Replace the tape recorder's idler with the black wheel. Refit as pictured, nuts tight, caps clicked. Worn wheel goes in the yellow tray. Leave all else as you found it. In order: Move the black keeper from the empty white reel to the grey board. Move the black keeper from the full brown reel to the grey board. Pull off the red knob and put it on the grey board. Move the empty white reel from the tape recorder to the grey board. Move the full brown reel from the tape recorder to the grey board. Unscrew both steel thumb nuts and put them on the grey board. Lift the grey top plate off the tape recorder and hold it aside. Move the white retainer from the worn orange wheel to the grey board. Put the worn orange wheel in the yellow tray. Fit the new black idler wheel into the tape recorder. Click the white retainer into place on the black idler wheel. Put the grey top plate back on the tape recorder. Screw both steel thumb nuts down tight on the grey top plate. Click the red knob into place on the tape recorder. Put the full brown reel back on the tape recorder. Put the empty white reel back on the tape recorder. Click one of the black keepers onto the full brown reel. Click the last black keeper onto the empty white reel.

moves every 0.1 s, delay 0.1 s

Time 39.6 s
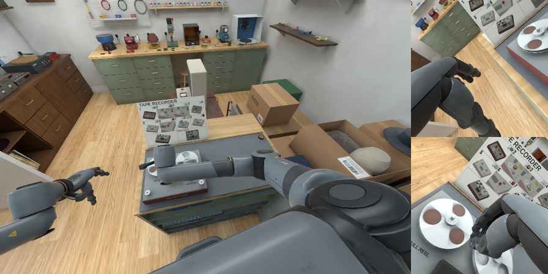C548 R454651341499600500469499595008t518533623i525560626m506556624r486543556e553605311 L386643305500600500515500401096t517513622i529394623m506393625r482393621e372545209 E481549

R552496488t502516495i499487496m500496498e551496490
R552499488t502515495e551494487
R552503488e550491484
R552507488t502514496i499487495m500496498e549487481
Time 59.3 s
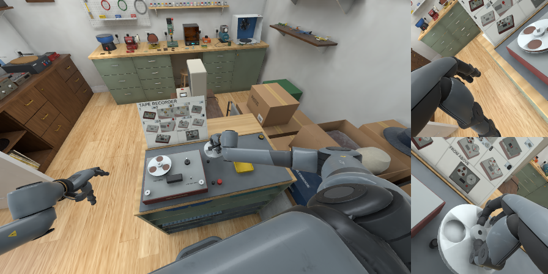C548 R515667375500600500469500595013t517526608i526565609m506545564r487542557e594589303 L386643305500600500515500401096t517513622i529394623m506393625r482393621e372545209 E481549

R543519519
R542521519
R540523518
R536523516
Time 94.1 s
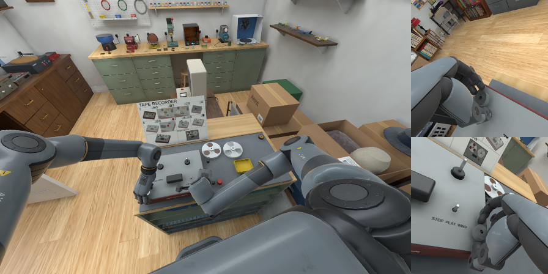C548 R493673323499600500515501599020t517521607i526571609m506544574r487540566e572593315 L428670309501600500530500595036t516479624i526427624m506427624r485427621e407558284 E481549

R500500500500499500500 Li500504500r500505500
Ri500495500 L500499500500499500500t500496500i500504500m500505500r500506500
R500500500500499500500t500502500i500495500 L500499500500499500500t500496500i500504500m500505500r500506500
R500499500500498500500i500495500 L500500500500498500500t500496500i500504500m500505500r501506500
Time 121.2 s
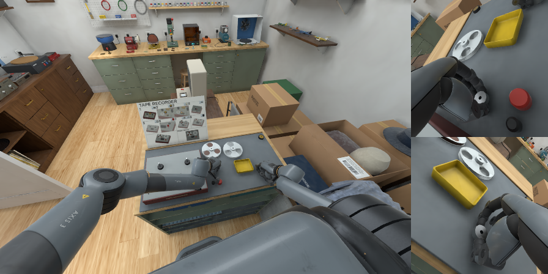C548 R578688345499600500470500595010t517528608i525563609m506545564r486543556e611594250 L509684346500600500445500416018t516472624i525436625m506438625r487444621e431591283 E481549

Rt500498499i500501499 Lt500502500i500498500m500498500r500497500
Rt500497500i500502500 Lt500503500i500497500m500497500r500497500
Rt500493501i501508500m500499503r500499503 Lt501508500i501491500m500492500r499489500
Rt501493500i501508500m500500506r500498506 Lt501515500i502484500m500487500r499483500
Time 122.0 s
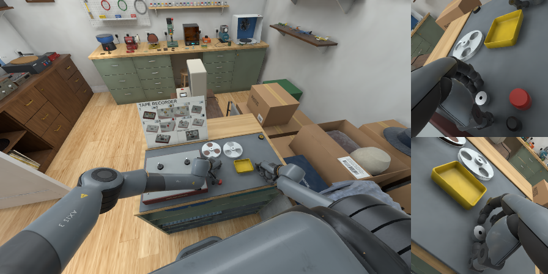C548 R578686344499600500470500595021t517521608i526572609m506544571r487540564e612591249 L509682346500600500445500416058t517491623i527414624m506420625r485423621e429588283 E481549

R500478500m500500503 L492469497499496500500t500495501i499506501
R500480500 L483465494499492500500t500496500e473478503
R500485500m500500501 L473465491500489500500e466480498
R500492500 L466473489500486500500e464487491
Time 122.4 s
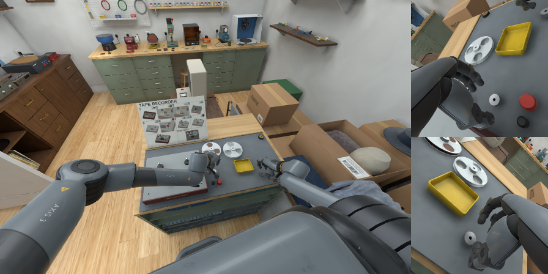C548 R578677344499600500469500595020t517522607i526571609m506544575r487540566e615586248 L504668344500600500453500412051t517487624i527419625m506420625r484420621e417580284 E481549

L464481488500484500500e467493487
L463489487500483500500e471497485
L463493487499483500500
L463496487499483501500
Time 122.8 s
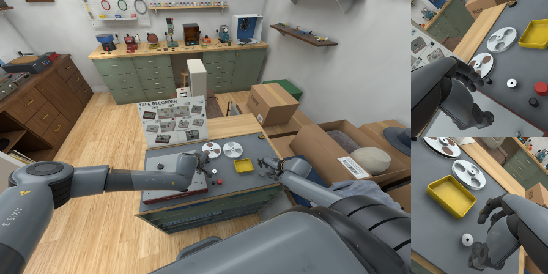C548 R578676344499600500469500595020t517522607i526571609m506544575r487540566e615585248 L488660338501600501475501403050t517487623i527420625m506420625r484420621e404578277 E481549

L463499487499483501500
L463501487500483500500e479501482
L463502487500484500500e481500482
L464503488500484501500e483501482
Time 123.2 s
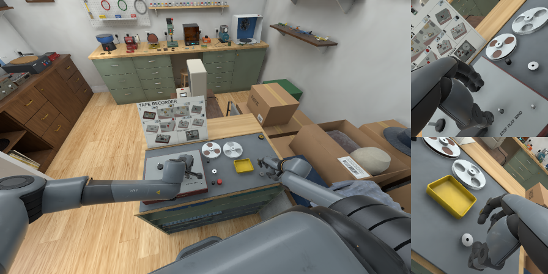C548 R578676344499600500469500595020t517522607i526571609m506544575r487540566e615585248 L472659332501600501501501400050t517487623i527420625m506420625r484420621e394578268 E481549

L468504490500486501500e486501484
L476505492499489500500
L485503495499493500500
L493501497
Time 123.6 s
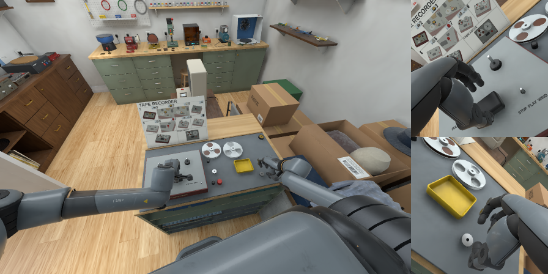C548 R578676345499600500469500595020t517522607i526571609m506544575r487540566e615585249 L459661328501600500520500402050t517487623i527420625m506420625r484420621e390579262 E481549

hold
hold
L500507500
L500514500
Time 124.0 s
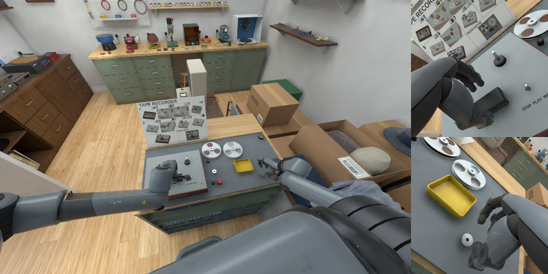C548 R578676344499600500469500595020t517522607i526571609m506544575r487540566e615585248 L458661328500600500521500402050t517487623i527420625m506420625r484420621e389580262 E481549

L500515500
L500513500
L500511500
L500509500e503503502
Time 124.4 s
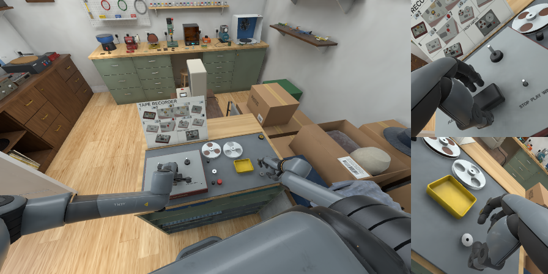C548 R578676344499600500469500595020t517522607i526571609m506544575r487540566e615585248 L458667328500600500521500402050t517487623i527420625m506420625r484420621e391583262 E481549

L500506499
hold
hold
hold
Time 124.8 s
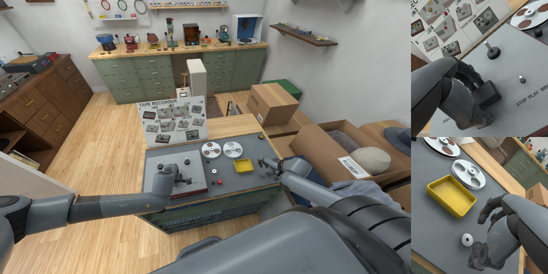C548 R578676344499600500469500595020t517522607i526571609m506544575r487540566e615585248 L458669328500600500521500402050t517487623i527420625m506420625r484420621e392583262 E481549

Rt500505500i499495500 Lt500496500i500505500m500505500r500505500
Rt501508498i500492497m500500499r500500499
Rt500501500i500498500m500499500r500500501 Lt500496500i500505500m500505500
Rt500502499i500496498m500500499r500500501 Lt500496500i499506500m500505500r500505500
Rt501511496i499488495m500500498r500500498 Lt500496500i499506500m500505500r500505500
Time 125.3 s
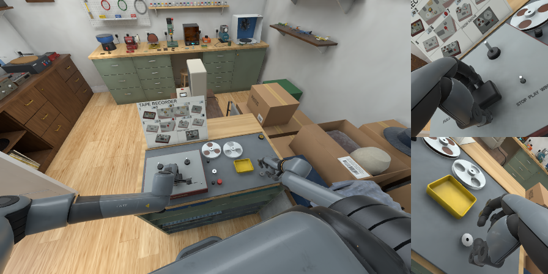C548 R578676344499600500469500595013t517526607i526566608m506543575r487540567e615585248 L458669328500600500521500402040t517482623i526426625m506426625r485426621e392583262 E481549

Rt500501501i500500501m500500501r500501500 Li499506500m500505500r500505500
Rt501506499i500495499m500500499r500500499 L500500500t500496500i500501499m500500499r500500501
Rt499494503i500507504m500500501r500500501 Lt500496500m500499500r500499500
Rr500500501 Lt500492499i499507498m500503499r500502500
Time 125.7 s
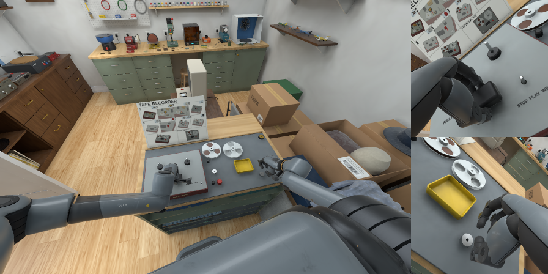C548 R578676344499600500469500595005t518531606i525561607m506544574r487540566e615585248 L458669328500600500521500402034t517479624i526428625m506428624r485428621e392583262 E481549

Rm500500501r500500501 Lt502472492i498520495m500510498r500505499
Lt505456480i497530490m500516495r501508498
Rt500499500i500501500 Lt507451474i497533487m500517494r501509498
Lt507450474i497533487m500517494
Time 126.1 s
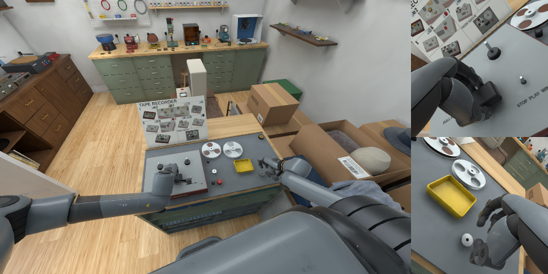C548 R578676344499600500469500595012t517527608i526566609m506544575r487540567e615585248 L458669328500600500521500402029t517476623i526431625m506430624r485430621e392583262 E481549

L500498500
L500493500i497533486
L500487500r501509498
L500482500
R498499498 L500480500
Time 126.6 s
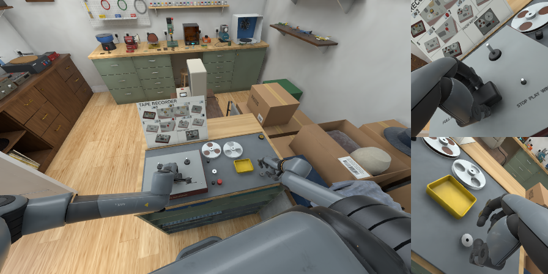C548 R578676344499600500469500595012t517527608i526566609m506544575r487540567e615585248 L458665327500600499521499402029t516476623i526431625m506430625r485430621e390581261 E481549

R489498497 L501478500
R477496497 L500479500e497489502
R464493496501500500500 L499481500501500501500e497489502
R454492495 L498482499e496490500
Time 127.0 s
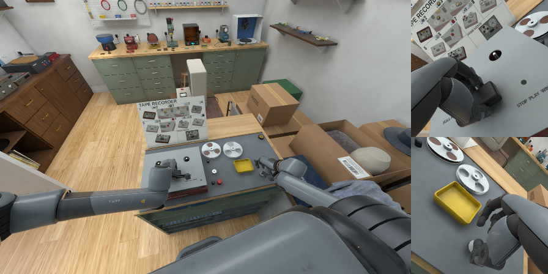C548 R569674343499600500469499595012t517527608i526566609m506544575r487540567e612590246 L458657328500600499521499402029t516476623i526431625m506430625r485430622e388577262 E481549

R450492494 L489485497e491489494
R450492493501500500500 L480489496e487488488
R449492493 L471493494e483487481
R449492494 L464494492e481484476
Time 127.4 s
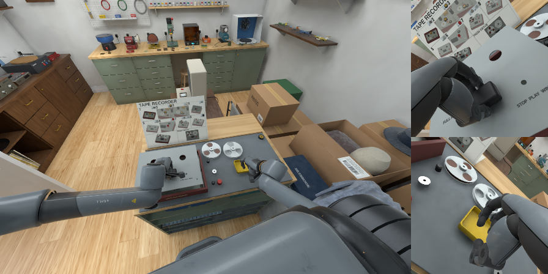C548 R547671340499600502470498595012t517527608i526566609m506544575r487540567e604602244 L450653326500600500521500402029t516476623i526431625m506430625r485430622e383572257 E481549

R449493494 L461495492t508451473m500518493r501510497e481483473
R449493494 L461496492e484484473
R449493494501500500500 L461497491e485483472
R449494494 L461497491
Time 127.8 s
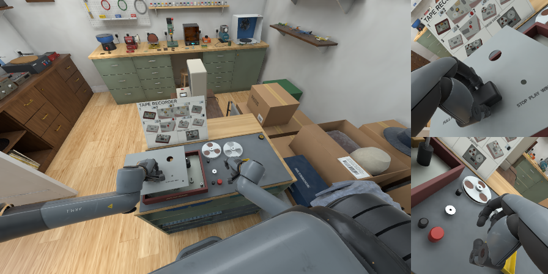C548 R524668337499600502470498595012t517527608i526566609m506544575r487540567e593613247 L433652322500600500521500402029t517476623i526431625m506430625r485430621e376564244 E481549

R449495493501499501500 L462497492
R449494493 L461497492
R450495494 L461497492
R450496494 L461498492e495485477
